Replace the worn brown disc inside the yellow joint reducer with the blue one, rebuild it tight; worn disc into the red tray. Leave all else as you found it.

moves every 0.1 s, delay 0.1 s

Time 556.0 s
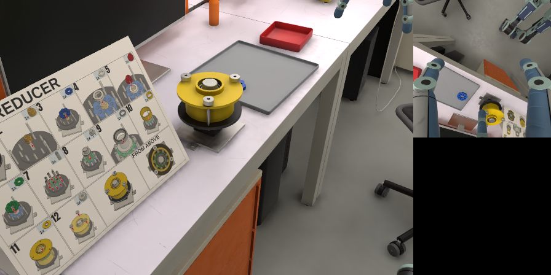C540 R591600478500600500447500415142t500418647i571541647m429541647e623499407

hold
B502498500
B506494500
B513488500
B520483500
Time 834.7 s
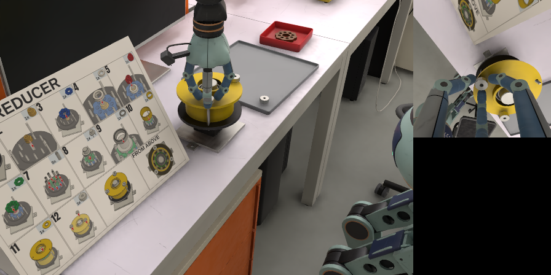C540 R501636450500600500492500600028t500478647i519511647m481511647e566515450

R500500500500443499500m500501500
R500500500500442499500
R500500500500443500500
R500500500500444500500
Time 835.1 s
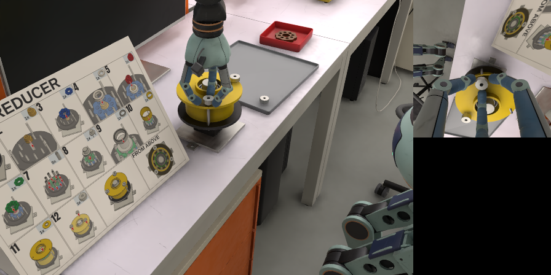C540 R501636450500600500420500559029t500478647i520511647m481511647e565515450

R500500500500443500500
R500500500500443500500
R500500500500443500500
R500500500500443500500
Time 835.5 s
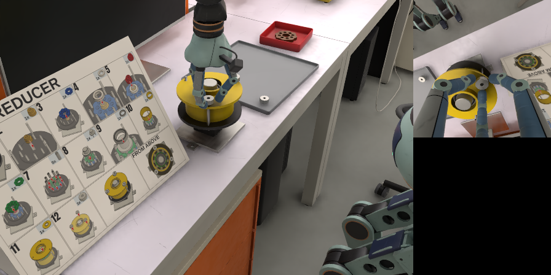C540 R501636450500600500402500478029t500478647i520511647m481511647e566515450

R500500500500443500500
R500500500501443500500
R500500500501443500500
R500500500500443500500
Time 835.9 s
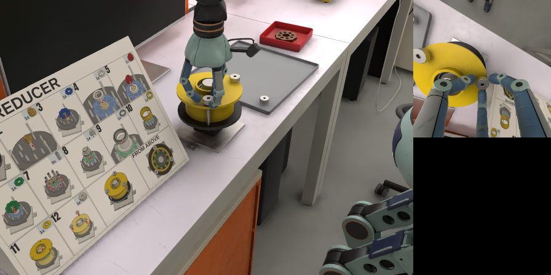C540 R501636450500600500452500412029t500478647i520511647m481511647e566515450

R500500500500443499500
R500500500500443500500
R500500500500443500500
R500500500500443500500
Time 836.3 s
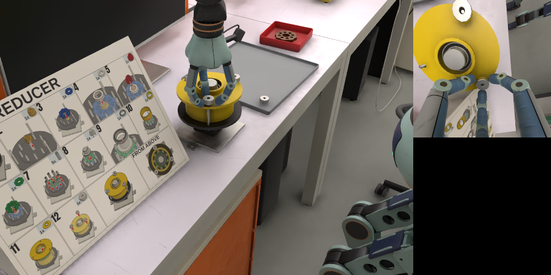C540 R501636450500600500535500406029t500478647i520511647m481511647e566515450

R500500500500445500500
R500500500500455500500
R500500500501469500500
R500500500500483500500
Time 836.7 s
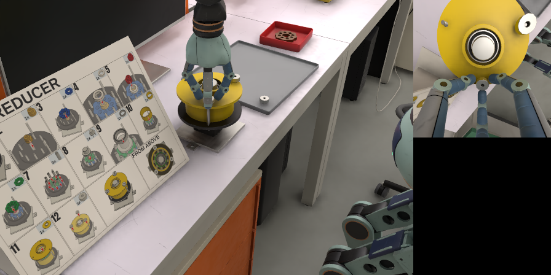C540 R501636450500600500589500453029t500478647i520511647m481511647e565515450

R500500500500494500500
hold
hold
R500500500500501500500t500505500i495497500m504497500
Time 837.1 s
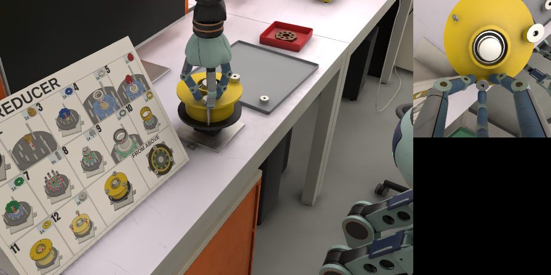C540 R501636450500600500593500463029t500478647i520511647m481511647e565515450

R500500500500502500500
R500500500500505500500t500505500i495497500m504497500
R500500500500509500500t500505500i499499500m501500500
R500500500500519500500t500503499i495498498m504498498
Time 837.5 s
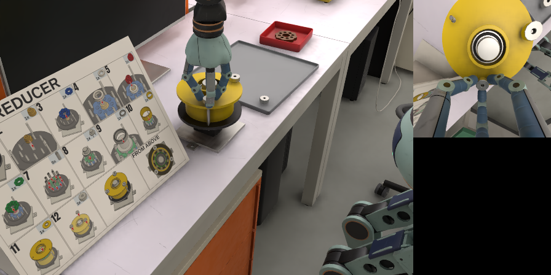C540 R501636450500600500591500458022t500482647i517509647m483510647e565515450

R500500500500530500500t500507496i489495494m510494494
R500500500500542500500t500511494i482491490m516489491
R500500500500551501500t500513493i481491489m516489490
R500500500500555501500t500512494i482491490m516489491
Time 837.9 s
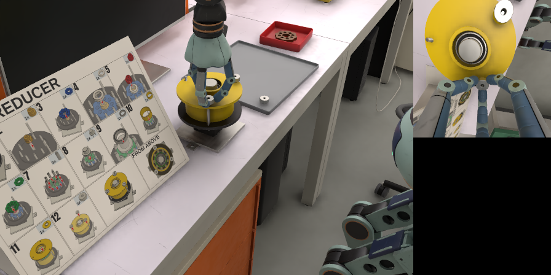C540 R501636450500600500558500419019t500484646i516508647m485510646e565515450

R499499500500557500500
R499499500500557500500
R499500500500557500500i482492490
R499499500500556500500
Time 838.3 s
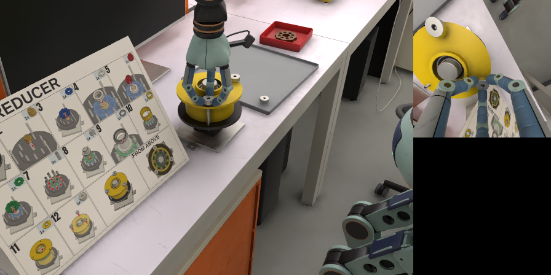C540 R501636450500600500477500403018t500484646i516508646m485510646e565515450

R499499500500557501500
R499500500500557501500i481493490m514489491
R499499500500556501500
R499499501499557500500
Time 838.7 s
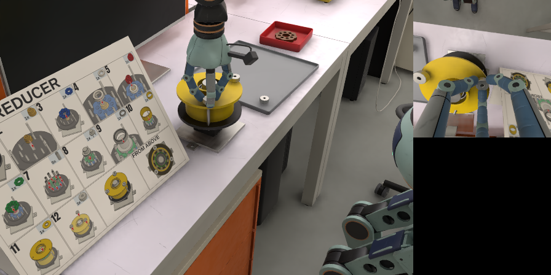C540 R501636450500600500412500452018t500484646i516508646m485509646e565515450

R499500501499557500500
R499499501500556500500
R499499501500556500500
R499500501500557501500
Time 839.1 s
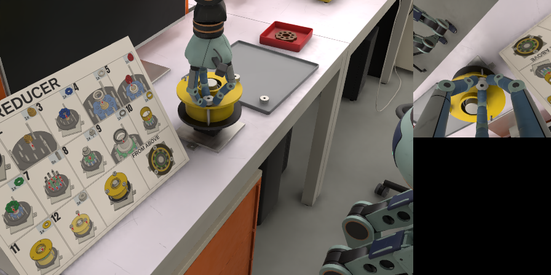C540 R501636450500600500406501534018t500483646i515508646m485509646e565515450

R500499501500558501500i482494491m515490492
R500499501500557500500
R500500501500556500500
R500500501500557500500
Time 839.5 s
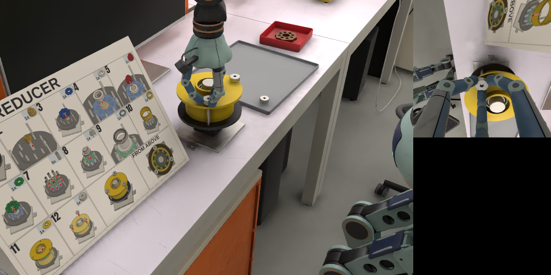C540 R501636450500600500464500593018t500483646i515508646m484508646e565515450

R500499501500557500500
R500499501500556500500
R501500500500557500500
R501500500500557500500t500513494i484493492m517491491
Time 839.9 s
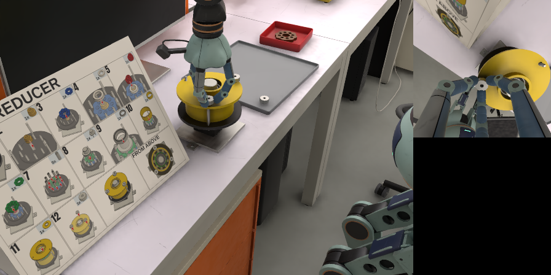C540 R501636450500600500547500589018t500483646i514509646m483508646e565515450

R501499500500555500500
R500499500500545500500
R500500500501532500500
R500500500501517500500
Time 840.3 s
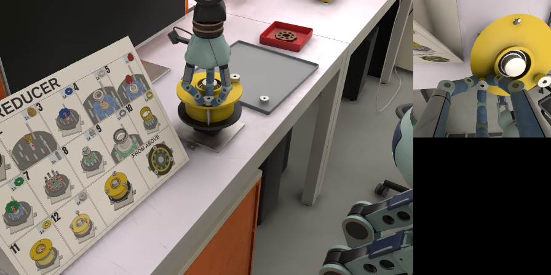C540 R501636450500600500594500535018t500484646i514509646m484509646e565515450

R500499500500506500500
hold
hold
R500500500500497500500t500509496i488494494m513493494
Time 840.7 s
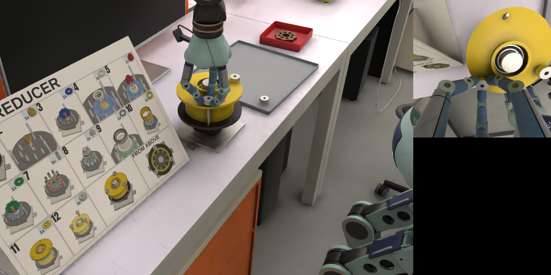C540 R501636450500600500597500525018t500484646i515509646m484509646e565515450

R500500500500492500500t500503499i496498498m504497498
R500499500500482500500t500499500i501500500m499501500
R500500499500471500500t500497500i503502500m498502500
R501500499500458500500t500496500i504502500m497503500
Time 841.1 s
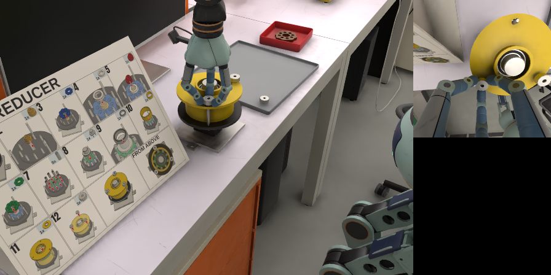C540 R501636450500600500590500544021t500482647i515510647m482509647e565515450

R501500500500449500500
R500500500500444500500m499501500
R500500500500443500500t500499500
R500500500500444500500t500499500i501500500
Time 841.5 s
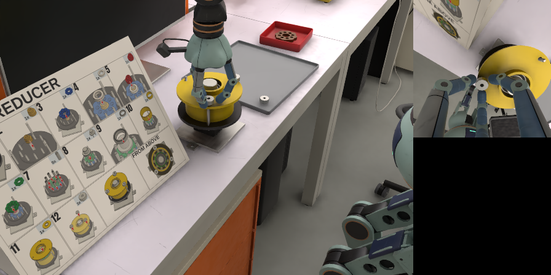C540 R501636450500600500534500594028t500479647i519511647m480511647e565515450

R500500500500443500500
R500500500500443500500t500499500
R500500500500444500500
R500500501500444500500
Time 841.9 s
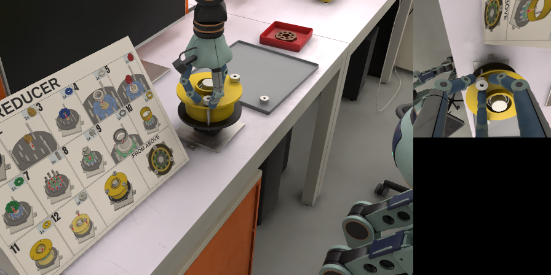C540 R501636450500600500452500588029t500478647i519511647m480511647e565515450

R500500501500442499500
R500500500500442499500
R499500500500443500500m500501500
R500500500500444500500
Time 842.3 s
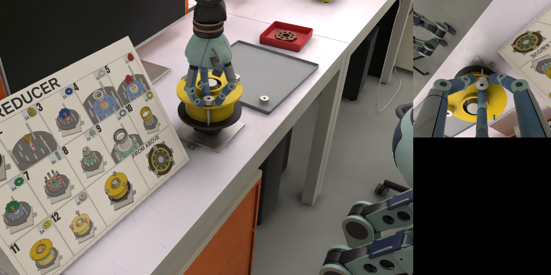C540 R501636450500600500401500510029t500478647i519511647m481511647e565515450

R500500500500443500500
R500500500500443500500
R500500500500443500500
R500500500501443500500
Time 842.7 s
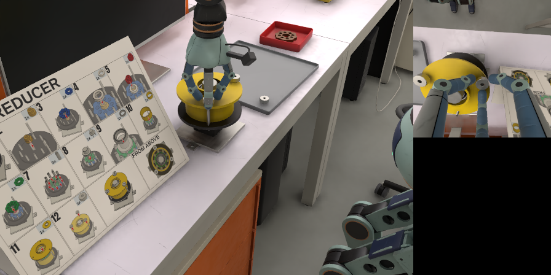C540 R501636450500600500420500440029t500478647i519511647m481511647e565515450

R500500500501443500500
R500500500500444500500
R500500500500443500500
R500500500500442500500
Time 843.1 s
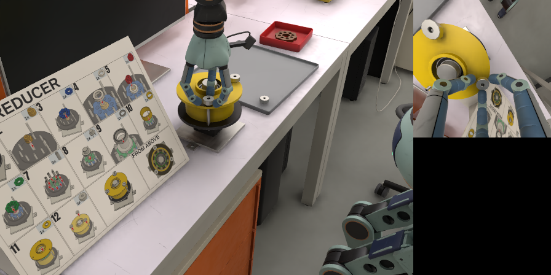C540 R501636450500600500503500400029t500478647i519511647m481511647e565515450

R500500500500442499500
R500500500500443500500
R500500500500445500500
R500500500501455500500
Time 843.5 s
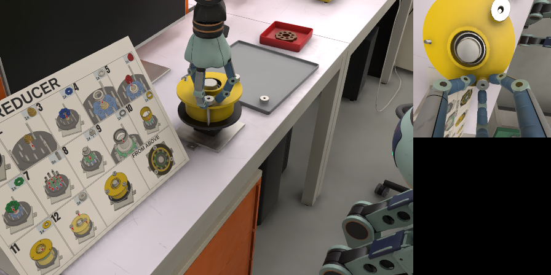C540 R501636450500600500570500429029t500478647i519511647m481511647e565515450

R500500500500468500500
R500500500500483500500
hold
hold
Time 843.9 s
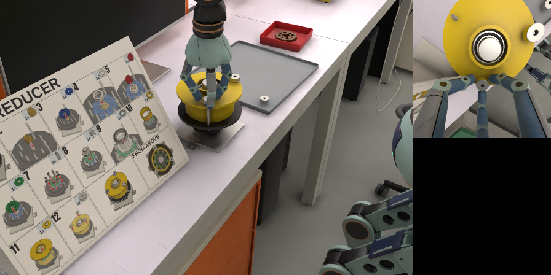C540 R501636450500600500593500463029t500478647i519511647m481511647e565515450

Rt500505500i495497500m504497500
R500500500500502500500
R500500500500505500500t500505500m504497500
R500500500500509500500t500505500i499500500m501500500
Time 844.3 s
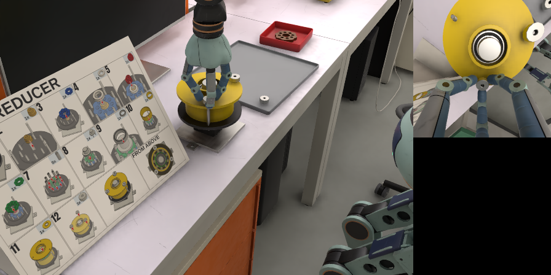C540 R501636450500600500592500460022t500482647i517509647m483510647e565515450

R500500500500519500500t500501500i497499499m502499499
R500500500500530500500t500505498i491495496m508495496
R500500500500542500500t500510495i484492492m514490492
R500500500500551500500t500513493i481491489m517488490
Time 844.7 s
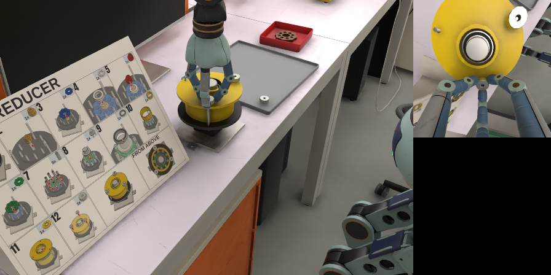C540 R501636450500600500573500431020t500483647i516508647m484510647e565515450

R499500500500555501500i482492490
R499500500500556501500
R499499499500557500500
R499500499500557500500
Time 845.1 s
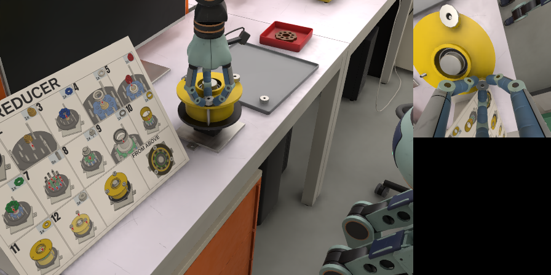C540 R501637450500600500499500400018t500484646i516508646m485509646e565515450

R499500500500557500500
R499499500500557501500
R498500500500557501500
R499500500500556500500i482494491
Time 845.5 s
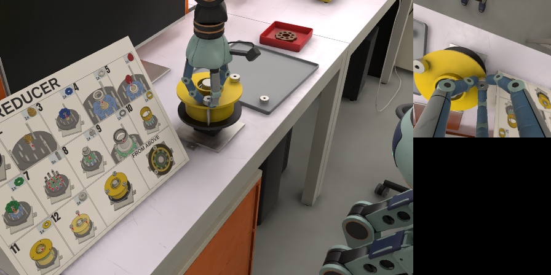C540 R501637450500600500417500444018t500484646i516507646m485509646e565515450

R499499501499556500500
R499500501500556501500
R499500501500557501500
R499499501500557500500
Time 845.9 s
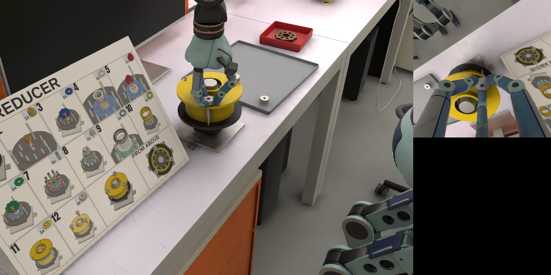C540 R501637450500600500401500514018t500484646i516507646m485509646e565515450

R499499501500557500500
R499500501500557500500
R500500501500557501500
R500500501500557501500
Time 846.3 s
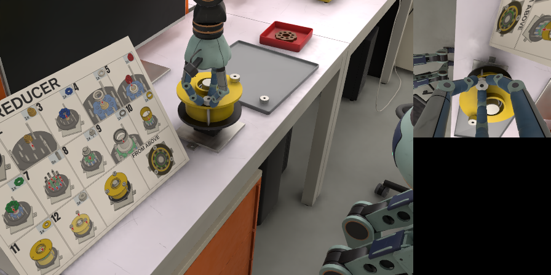C540 R501637450500600500446500584018t500483646i515507646m485508646e565515450

R500499501500556500500
R500499501500557500500
R500500501500557500500
R500500500500557500500i482495491m516490491
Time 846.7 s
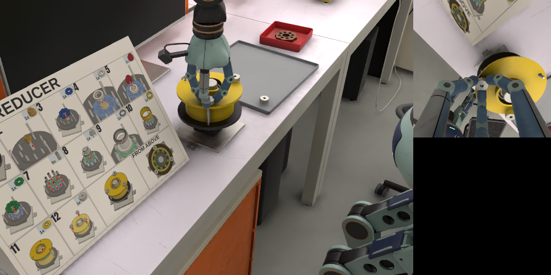C540 R501637450500600500527500596018t500483646i515508646m484508646e565515450

R500500500500556500500
R500500500500554500500
R501499500500545500500
R501499500500532500500
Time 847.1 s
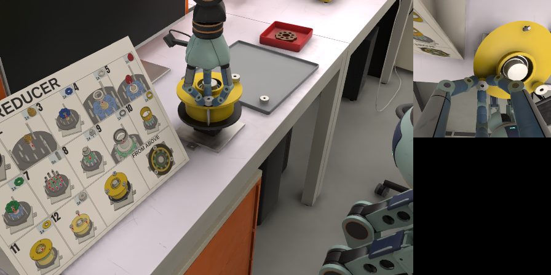C540 R501637450500600500589500546018t500484646i514509646m484508646e565516450

R500500500500517500500
R500500500500506500500
hold
hold
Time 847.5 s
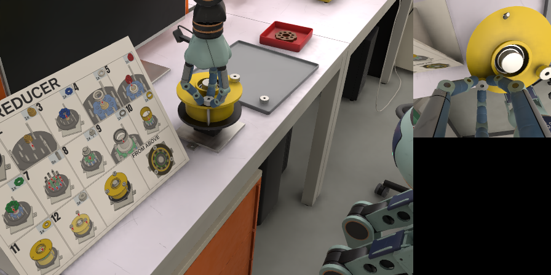C540 R501637450500600500597500525018t500484646i514509646m484508646e565516450

R500499499501497500500t500509496i487495494m513493494
R500499499501492500500t500503499i496498498m504497498
R500500500500482500500t500499500i501500500m499501500
R501500500499471500500t500497500i503501500m498502500
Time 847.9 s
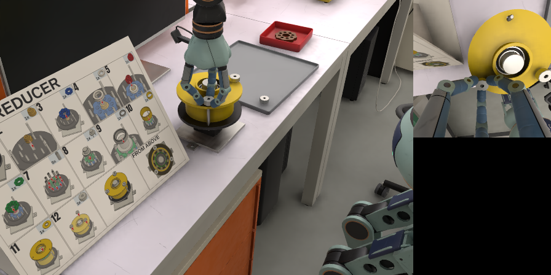C540 R501637450500600500594500534019t500483646i515509647m483508647e565515450

R501500499500459500500t500496500i503502500m497502500
R500500500500449500500m498502500
R500500500500444500500m499501500
R500500500500442500500t500499500i502501500
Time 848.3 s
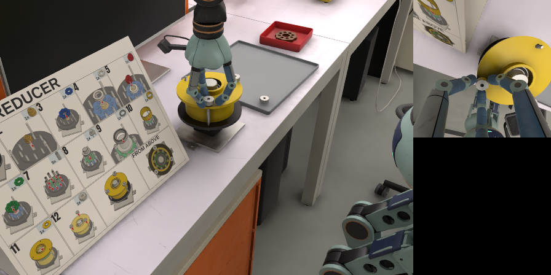C540 R501637450500600500554500584027t500479646i517511647m480510647e565515450

R500500500500443500500t500499500
R500500500500444500500
R500500500500443500500t500499500i501500500
R500500500500443500500
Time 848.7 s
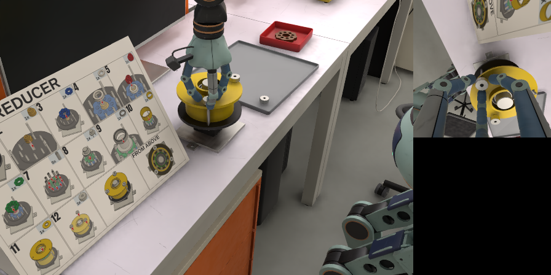C540 R501637450500600500471500596028t500478646i519512647m480511647e565515450

R500500500500443499500
R500500500500443499500
R499500500500443500500m500501500
R500500501500443500500
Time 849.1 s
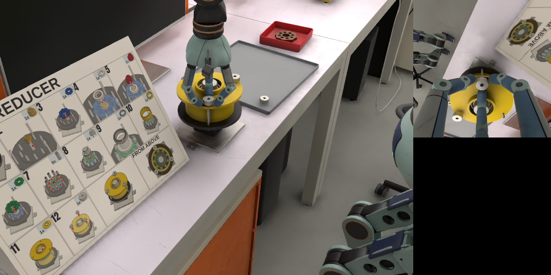C540 R501637450500600500409500541028t500478646i519511647m481510647e565515450

R500500501500444500500
R500500500500443500500
R500500500500442500500
R500500500500443500500
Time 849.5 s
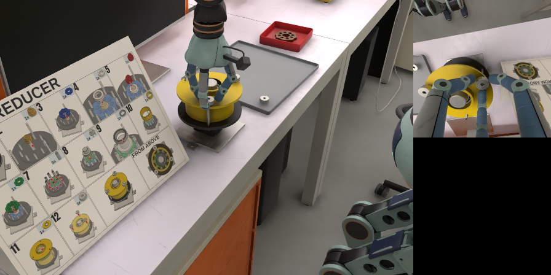C540 R501637450500600500409500458029t500478646i519511647m481511647e565515450

R500500500501443500500
R500500500501443500500
R500500500500442499500
R500500500500443499500
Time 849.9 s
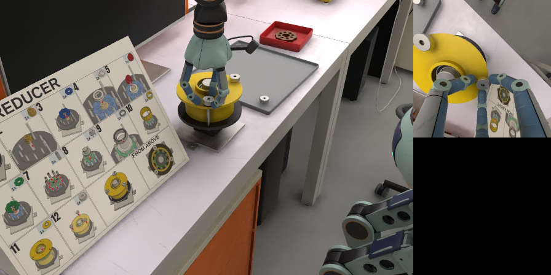C540 R501637450500600500472500404029t500478646i519511647m481511647e565515450

R500500500500444500500
R500500499500443500500
R500500500500443500500
R500500500500445500500
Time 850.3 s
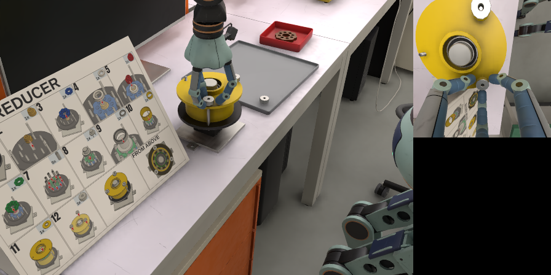C540 R501637450500600500554500416029t500478646i519511647m481511647e565515450

R500500500500455500500
R500500500500468500500
R500500500500483500500
hold
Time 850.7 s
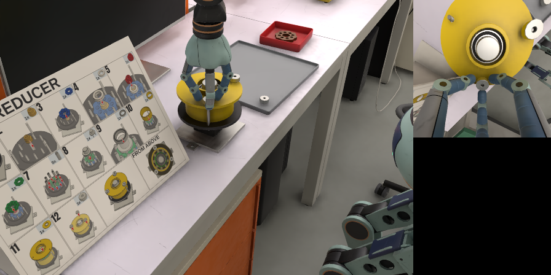C540 R501637450500600500592500461029t500478646i519511647m481511647e565515450

hold
Rt500505500i496497500m505497500
R500500500500501500500
R500500500500505500500i496497500
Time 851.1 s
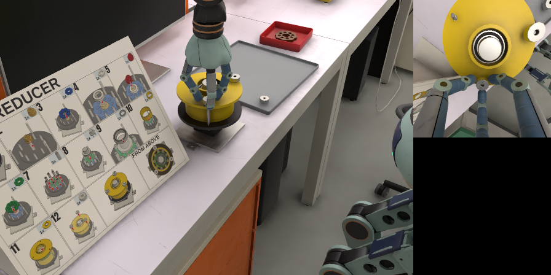C540 R501637450500600500593500462025t500480646i518510647m482510647e565515450

R500500500500510500500t500505500i495497500m501500500
R500500500500519500500t500503499i495498498m505497498
R500500500500529500500t500507496i489495494m511493494
R500500500500541500500t500508495i487494492m513491492
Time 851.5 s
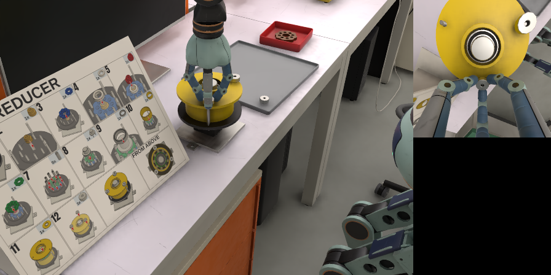C540 R501637450500600500582500443020t500483647i517509647m484510647e565515450

R500500500500551501500i487495493m512491493
R499500500500556501500t500509496
R499499500500557500500t500510496i485494493m513491493
R499499500500557500500t500511495i484493492m515490492
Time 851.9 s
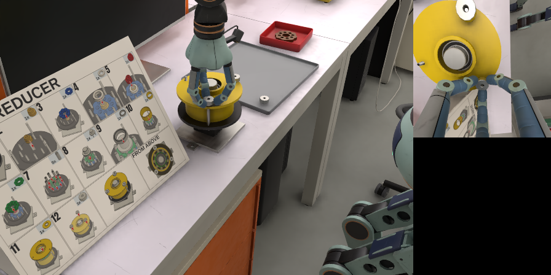C540 R501637450500600500520500402019t500483646i516508646m485509646e565515450

R499499500500557500500i483493491m515489491
R499499500500557500500
R499499500500556500500
R499499500500556500500
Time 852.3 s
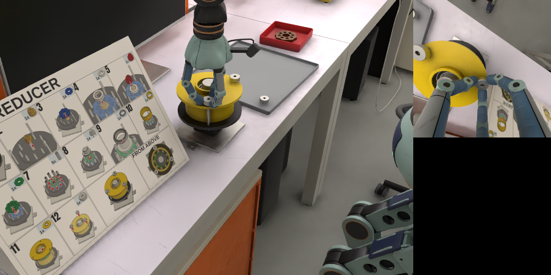C540 R501637450500600500439500421018t500483646i516508646m486509646e565515450

R499499500500557501500
R499499501500557501500
R499499501500557500500
R499499500499557500500
